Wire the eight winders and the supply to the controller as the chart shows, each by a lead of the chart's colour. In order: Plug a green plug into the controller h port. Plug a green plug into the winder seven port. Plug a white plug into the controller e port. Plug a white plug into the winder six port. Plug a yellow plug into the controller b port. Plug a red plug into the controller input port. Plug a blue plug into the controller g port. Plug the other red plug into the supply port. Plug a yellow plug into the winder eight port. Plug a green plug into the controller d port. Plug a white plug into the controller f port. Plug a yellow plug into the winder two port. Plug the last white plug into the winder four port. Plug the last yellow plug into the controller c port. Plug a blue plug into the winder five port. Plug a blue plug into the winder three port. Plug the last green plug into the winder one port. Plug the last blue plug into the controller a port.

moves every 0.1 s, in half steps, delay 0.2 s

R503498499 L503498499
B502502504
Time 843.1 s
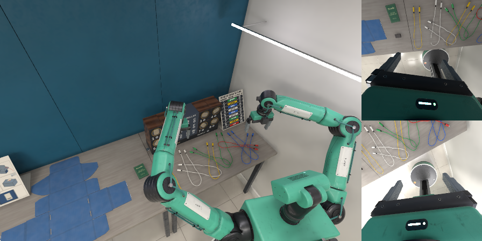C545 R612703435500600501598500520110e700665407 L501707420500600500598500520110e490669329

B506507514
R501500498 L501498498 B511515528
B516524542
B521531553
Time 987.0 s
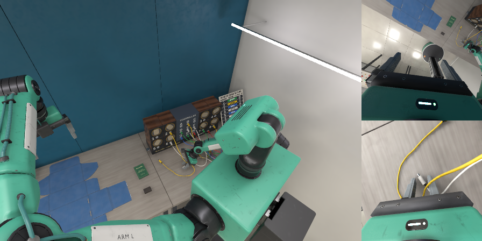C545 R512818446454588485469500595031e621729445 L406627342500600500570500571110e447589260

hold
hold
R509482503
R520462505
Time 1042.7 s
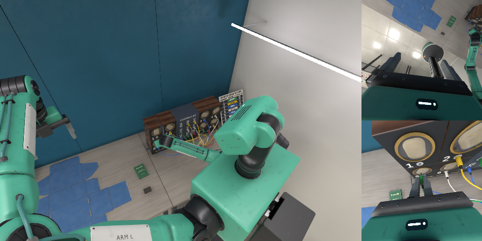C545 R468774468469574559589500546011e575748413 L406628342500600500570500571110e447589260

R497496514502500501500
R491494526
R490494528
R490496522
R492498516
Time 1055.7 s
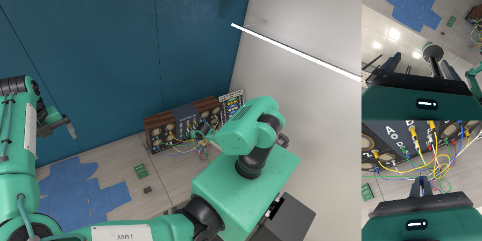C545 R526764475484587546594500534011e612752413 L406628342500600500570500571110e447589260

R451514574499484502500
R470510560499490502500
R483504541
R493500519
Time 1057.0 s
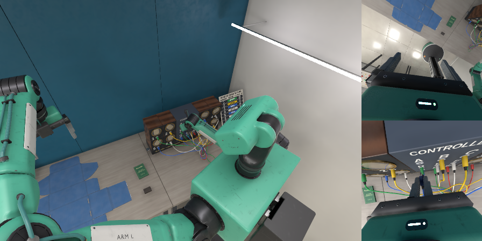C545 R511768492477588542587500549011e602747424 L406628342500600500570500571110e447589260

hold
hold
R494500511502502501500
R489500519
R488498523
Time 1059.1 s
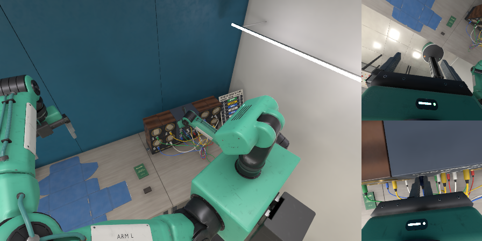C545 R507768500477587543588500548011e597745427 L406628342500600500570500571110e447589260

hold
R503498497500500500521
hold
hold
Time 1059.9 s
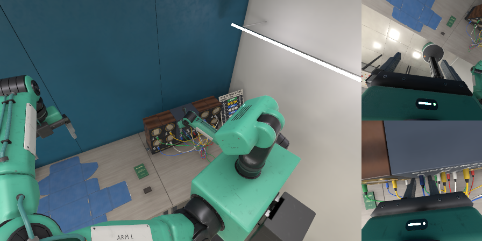C545 R508768499477587543588500548032e597745427 L406627342500600500570500571110e447589260

R533476444
R542468430
R546462425
R546460425
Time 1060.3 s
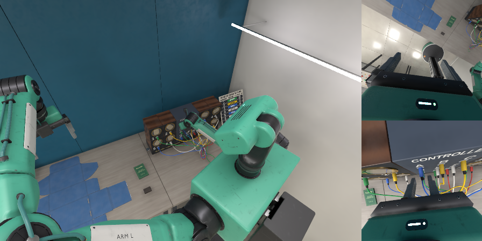C545 R512765491477587543588500548032e603748422 L406628342500600500570500571110e447589260

R543456426
R542456430e532504482
R541456432e527504484
R539460437e522504485
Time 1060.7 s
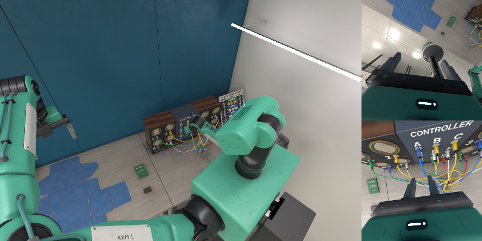C545 R520756475476587544588500548032e611750417 L406628342500600500570500571110e447589260

R531468449
R521478465
R511490481
hold
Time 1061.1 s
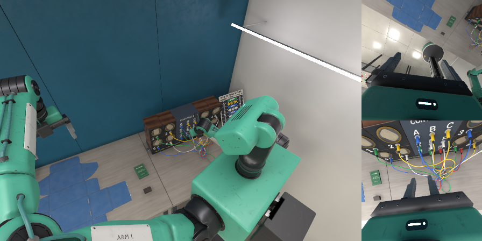C545 R527749463477587544588500548032e615751414 L406627342500600500570500571110e447589260

R502498501
hold
hold
hold
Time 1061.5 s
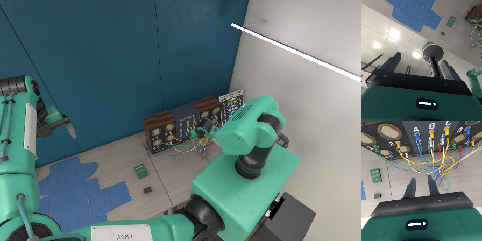C545 R528748462477587543588500548032e615751413 L406628342500600500570500571110e447589260

hold
hold
hold
hold
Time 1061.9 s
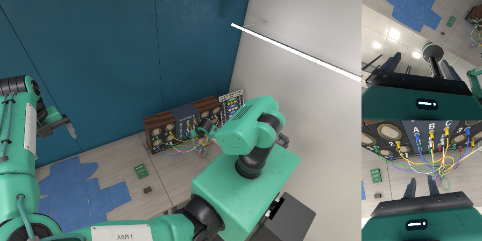C545 R528748462477587543588500548032e615751413 L406627342500600500570500571110e447589260

hold
hold
hold
hold
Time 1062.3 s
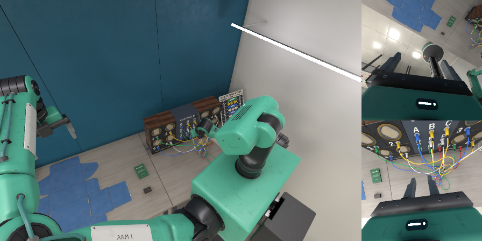C545 R528748462477587543588500548032e615751413 L406628342500600500570500571110e447589260

hold
hold
hold
hold
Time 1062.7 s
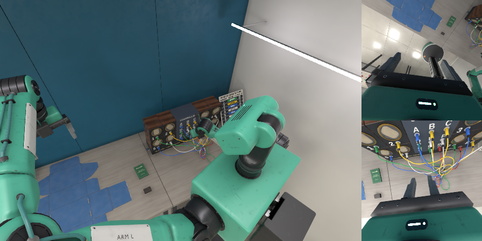C545 R528748462477587543588500548032e615751413 L406628342500600500570500571110e447589260

done
